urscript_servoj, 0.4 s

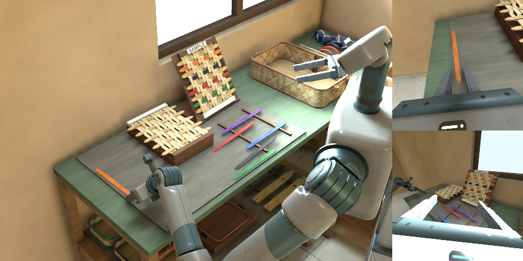R joints -19 30 79 144 -77 83 -4, 341 -451 1108, 89 37 -25, 33 -92 -20, 128. L joints 33 27 -33 111 -153 79 23, 709 165 866, 66 -22 -72, -31 -95 0, 34. Torso joints 702. Base. Camera -4 1152 2030, 35 -72 -60, -90 -43 -1
servoj([-0.3372, 0.5204, 1.3732, 2.5103, -1.3433, 1.4439, -0.0630]) # right
rq_move(0) # right
servoj([0.5749, 0.4716, -0.5694, 1.9299, -2.6745, 1.3873, 0.4031]) # left
rq_move(187) # left
set_torso([0.702])
set_base([0.000, 0.000, 0.0000])

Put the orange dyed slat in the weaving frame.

servoj([-0.3374, 0.5205, 1.3743, 2.5104, -1.3423, 1.4441, -0.0630]) # right
servoj([0.5832, 0.4722, -0.5677, 1.9376, -2.6692, 1.4019, 0.4057]) # left
rq_move(254) # left
set_base([0.000, 0.000, -0.0001])
